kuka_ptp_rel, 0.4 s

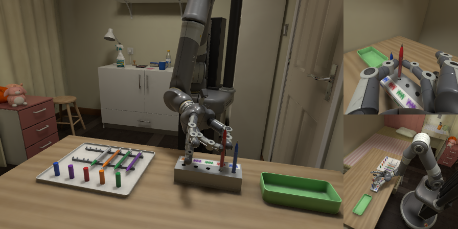R joints -30 30 -17 141 113 86 -102, 545 290 125, 58 77 -25, 80 -60 1, 7, tips 0 -17 176, 30 97 176, 0 13 178, -30 104 173. Torso joints 627. Camera 1128 422 406, -85 -42 -32, -45 89 2

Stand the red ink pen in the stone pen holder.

PTP_REL {A1 -0.14, A2 0.07, A3 -0.05, A4 -0.09, A5 0.25, A6 -0.57, A7 0.11}
GRIP(0.0)
